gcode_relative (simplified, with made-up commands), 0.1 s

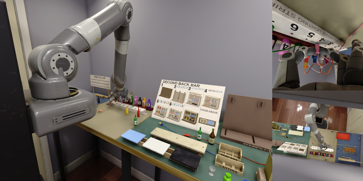R 628 299 912, 46 41 -79, -66 75 1, 6, tips 0 -17 157, 30 113 167, 0 13 159, -30 113 167. Base. Camera -106 -501 1275, 73 64 -25, 66 -75 1

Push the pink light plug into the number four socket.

G91 G1 X0.0 Y0.1 Z-2.9 A0.0 B0.0 C0.0 S0.0
M100 (index) 0.0 -2.3 1.8
M100 (ring) 0.0 -2.5 2.0
